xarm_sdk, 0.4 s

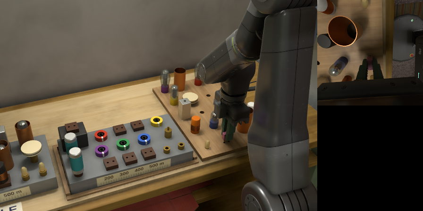R 379 -126 855, 0 0 -100, -99 12 0, 12. Base. Camera -268 468 1575, 70 -40 -59, -49 -87 1
arm.set_servo_cartesian([379.2, -125.8, 854.8, 179.8, 0.0, -96.9])
arm.set_gripper_position(89)
base.move(0.0, 0.0, 0.0)

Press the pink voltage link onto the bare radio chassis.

arm.set_servo_cartesian([398.1, -80.9, 915.5, 179.9, 0.0, -96.9])
arm.set_gripper_position(0)
